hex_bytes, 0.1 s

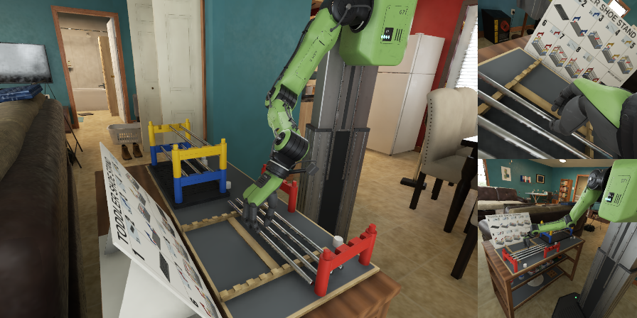R 69 385 560, 6 100 3, -87 7 -48, 17, tips 15 30 124, 24 63 126, 6 63 125, -10 40 66. Base. Camera 441, 1 34 94, 100 -3 0

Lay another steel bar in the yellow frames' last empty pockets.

7FC809843800800800D24800800800800800800800800800800800800800800800
